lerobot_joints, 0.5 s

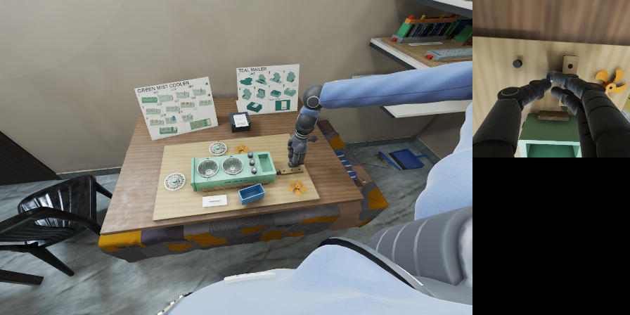R joints 99 67 -122 114 -66 -7 -35, 601 -480 863, 0 -1 -100, -98 18 0, 0, tips 0 -11 177, 15 12 178, -15 10 178. Torso joints 777. Base. Head -18 50. Camera 129 -32 1589, 61 -19 -77, -30 -95 0
{"j1.pos": 98.6, "j2.pos": 67.3, "j3.pos": -122.4, "j4.pos": 114.2, "j5.pos": -66.5, "j6.pos": -7.3, "j7.pos": -35.3, "grip.pos": 0, "thumb_x.pos": 0.0, "thumb_y.pos": -11.1, "thumb_z.pos": 176.6, "index_x.pos": 15.2, "index_y.pos": 11.9, "index_z.pos": 178.0, "middle_x.pos": -15.2, "middle_y.pos": 10.3, "middle_z.pos": 178.3, "t1.pos": 777.3, "forward.pos": 0.0, "left.pos": 0.0, "turn_left.pos": 0.0, "pan.pos": -17.6, "tilt.pos": 49.7}

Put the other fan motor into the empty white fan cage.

{"j1.pos": 99.2, "j2.pos": 67.6, "j3.pos": -122.0, "j4.pos": 114.7, "j5.pos": -67.4, "j6.pos": -7.0, "j7.pos": -34.9, "grip.pos": 0, "thumb_x.pos": 0.0, "thumb_y.pos": 2.1, "thumb_z.pos": 170.6, "index_x.pos": 15.2, "index_y.pos": 1.9, "index_z.pos": 173.8, "middle_x.pos": -15.2, "middle_y.pos": -0.6, "middle_z.pos": 173.7, "t1.pos": 777.4, "forward.pos": 0.0, "left.pos": 0.1, "turn_left.pos": 0.0, "pan.pos": -17.7, "tilt.pos": 49.7}
